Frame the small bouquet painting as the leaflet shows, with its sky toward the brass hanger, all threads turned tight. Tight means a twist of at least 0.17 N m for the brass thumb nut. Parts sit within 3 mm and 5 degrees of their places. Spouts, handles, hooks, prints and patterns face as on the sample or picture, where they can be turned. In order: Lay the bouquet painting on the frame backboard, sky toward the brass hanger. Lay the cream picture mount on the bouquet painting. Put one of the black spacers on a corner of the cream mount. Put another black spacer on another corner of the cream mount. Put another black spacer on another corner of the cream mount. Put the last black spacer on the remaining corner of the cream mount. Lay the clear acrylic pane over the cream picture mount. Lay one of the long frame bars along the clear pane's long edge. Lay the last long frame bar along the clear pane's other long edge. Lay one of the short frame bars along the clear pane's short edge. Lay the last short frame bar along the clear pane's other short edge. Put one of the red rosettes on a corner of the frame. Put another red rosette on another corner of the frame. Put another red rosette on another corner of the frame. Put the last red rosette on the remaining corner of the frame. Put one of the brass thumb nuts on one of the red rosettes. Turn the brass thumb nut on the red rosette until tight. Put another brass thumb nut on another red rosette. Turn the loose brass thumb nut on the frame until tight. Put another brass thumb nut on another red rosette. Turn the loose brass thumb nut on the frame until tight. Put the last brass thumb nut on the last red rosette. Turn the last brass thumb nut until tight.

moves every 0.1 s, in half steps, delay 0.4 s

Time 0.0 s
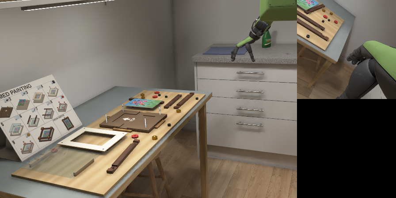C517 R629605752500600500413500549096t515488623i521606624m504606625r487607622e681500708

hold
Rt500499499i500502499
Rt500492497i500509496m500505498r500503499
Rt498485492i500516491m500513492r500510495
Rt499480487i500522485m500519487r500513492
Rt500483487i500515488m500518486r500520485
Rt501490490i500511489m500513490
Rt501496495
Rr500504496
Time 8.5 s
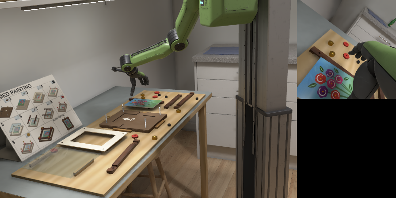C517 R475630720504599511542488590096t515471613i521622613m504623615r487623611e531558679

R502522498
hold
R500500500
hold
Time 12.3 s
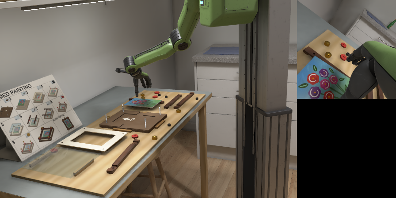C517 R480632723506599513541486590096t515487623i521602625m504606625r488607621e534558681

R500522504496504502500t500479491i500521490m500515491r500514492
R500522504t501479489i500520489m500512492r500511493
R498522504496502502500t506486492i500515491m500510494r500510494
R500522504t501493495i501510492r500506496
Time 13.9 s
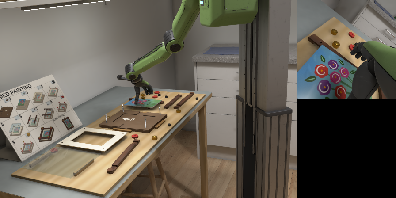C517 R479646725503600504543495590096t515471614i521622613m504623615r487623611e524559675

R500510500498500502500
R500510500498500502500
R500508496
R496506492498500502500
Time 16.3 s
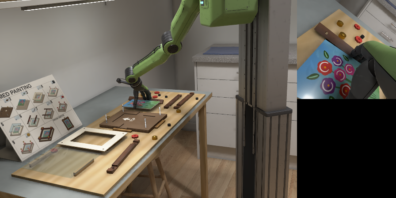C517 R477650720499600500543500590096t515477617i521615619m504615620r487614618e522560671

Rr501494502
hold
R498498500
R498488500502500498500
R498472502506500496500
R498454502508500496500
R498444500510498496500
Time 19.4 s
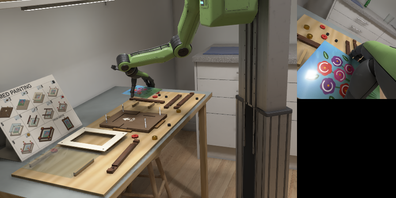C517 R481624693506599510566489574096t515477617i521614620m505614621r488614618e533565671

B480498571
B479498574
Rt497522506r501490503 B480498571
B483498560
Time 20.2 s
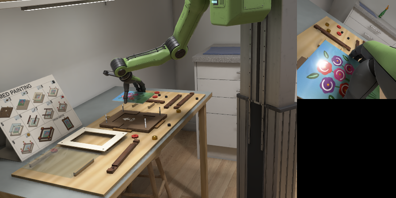C517 R469624667503599511544489589096t516478618i520614620m504615621r487614618e525565658

hold
Rt496522506i501489504
hold
R501498498
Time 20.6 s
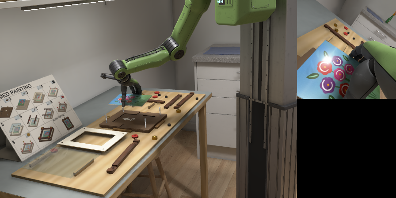C517 R467624660502599512538489592096t516478618i520614620m504615621r487614618e524565656

hold
hold
R500504500
R498522499498504499500
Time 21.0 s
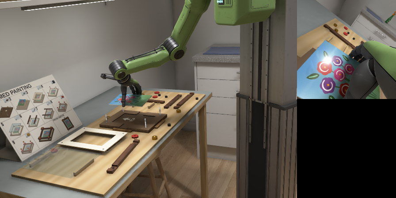C517 R467624661502599512538489592096t515478617i521614620m504615621r488614618e524565656

R497546497496506499500
R495562496493506497500
R495570496493506497500
R499562497493504497500
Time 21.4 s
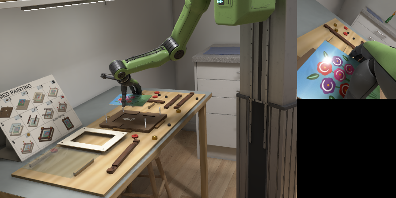C517 R467625661502599511539489591096t515478617i521614620m504615621r488614618e524565655

R503548499494502498500
R503524499t497523507i500490504r501489504
R501506498
hold
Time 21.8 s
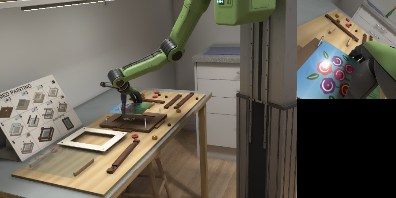C517 R466639660505600506543492590096t515478617i521614620m504615621r488614618e520566648

Rt499525506m500497500r500488504
R501502503
R509510510501500503500t502508501i500489503m500490503r499497501
R516520515502500507500
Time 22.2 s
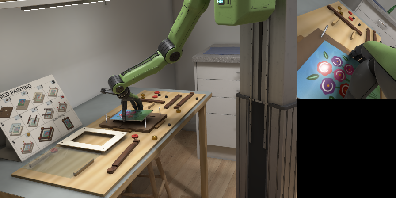C517 R467644660506600504543494590096t514477617i521614620m504614621r488613619e519566646

R514522514t502484498i500501501m500498503r500503499
R509518510t501486499m500500502
R509518506t502493501i500503500m500495501r500496499
R496502499501500498500t503491499i500501500m500499500r500501500
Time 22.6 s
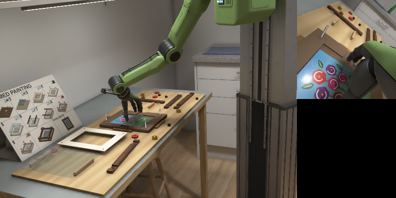C517 R468645661504600505543494590088t514501624i521601625m504607623r488602623e521566648

R489508500501500498500t504488498 B500500500
Rt505485496
Rt507492498
Rt512494499
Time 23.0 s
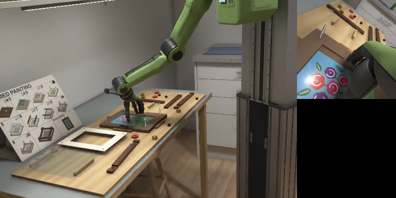C517 R468646662499600503544498590085t512502626i521603625m504602626r488601622e519566646

R519492518t512490496i500510495m500508497r500508496
R515480517509502495500t510483490i500516491m500516491r500514492
R510470513t509476482i500523485m500519488r500523485
R507466503506500496500t498482483i500518486m500518486r500516488
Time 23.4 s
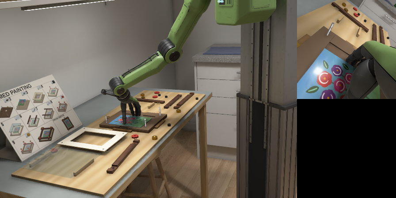C517 R465648660498600501544500590096t510486622i521603625m504605625r488605622e518566646

R504472489t494493492i500513489
R502484479498500499500t494500499m500507494r500505495
R499494476
R497498486498500499500t499501501
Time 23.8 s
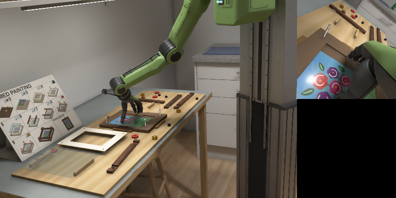C517 R466645661500600504544496590096t521465609i521621615m504621616r488623611e521566648

R498500495
hold
hold
R500516500497500501500
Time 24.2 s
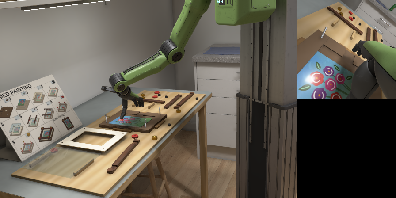C517 R466642657501600504544496590096t515463606i521630607m504630608r487630605e521566647

R500534500495500502500
R504542501495500502500
R506538502496500500500
R509528506
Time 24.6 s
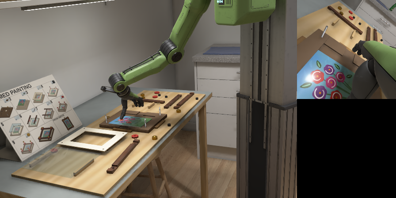C517 R466642657501600503544497590096t515463606i521630607m504631608r487631604e521566647

R509518510
R509508514502500501500
R510500519
R510498519503500499500
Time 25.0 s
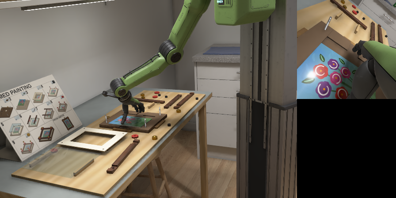C517 R467650658501600500544500590096t515463606i521630607m504631608r487631604e519567644

R511498521503500499500
R509498521503500499500
R510498519503500499500t500501500
R509498514503500499500
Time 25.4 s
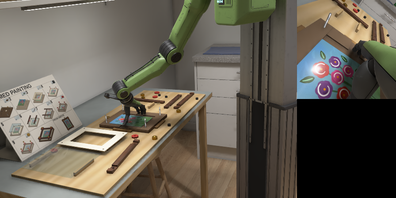C517 R469652661500600501544499590096t515463606i521630607m504631608r487631604e521567646

R508496512503500499500t500501500
R504490506
R500478500503500499500
R499458497505500498500
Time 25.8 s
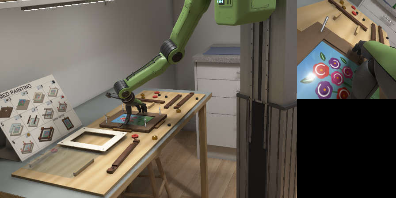C517 R470652664501600503543497590096t515463606i521630607m504631608r487631604e522567648

R499444497508500497500
R501442498508502497500
R500450500507500498500
R500472500
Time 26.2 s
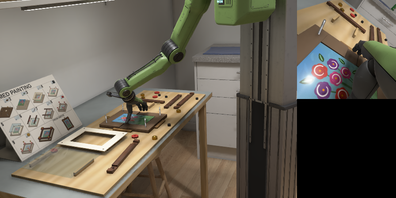C517 R471648665501600505543495590096t515464606i521630607m504631608r487631604e524567650

R500490500501500498500
hold
hold
R499520497497500501500
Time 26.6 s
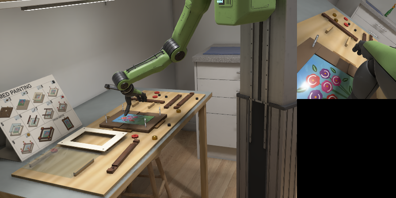C517 R471637665503599511543489590096t515464606i521630607m504631608r487631604e525566654

R499540497495500502500
R501550498492500503500
R501548498492500503500
R500538500
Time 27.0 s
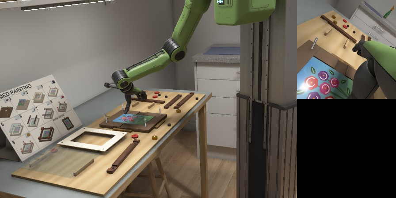C517 R470637665504599511543489590096t515464606i521630607m504631608r487631604e525566653

R500528500496500500500
R501522503497500501500
R503516503
R504508506
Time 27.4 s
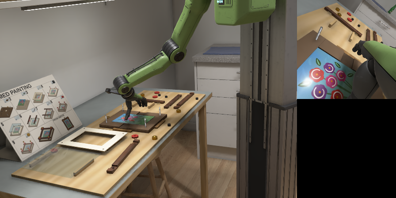C517 R470647664502600506543494590096t515464606i521630607m504631608r487631604e523567649

R504502506
R503498508t500500501
R505498509
hold
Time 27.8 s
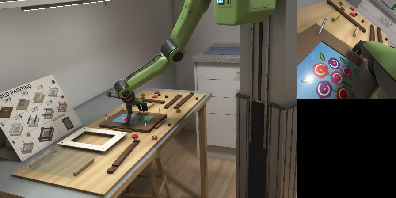C517 R471652665501600504543496590096t515464606i521630607m504631608r487631604e522567648

hold
hold
hold
R497488497501500498500
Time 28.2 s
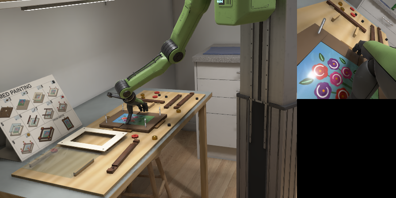C517 R471652666501600505543495590096t515463606i521630607m504631608r487631604e523567649

R495474491503500499500
R495454491505500498500
R498442495507500498500
R499446497507500498500
R501458498505500498500
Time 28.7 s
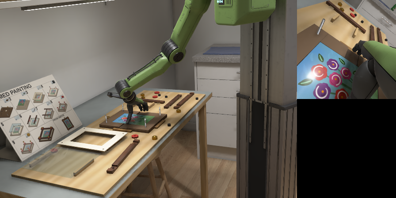C517 R471650666502600505543495590096t515463606i521630607m504631608r487631604e523567649

R501476498
hold
hold
hold
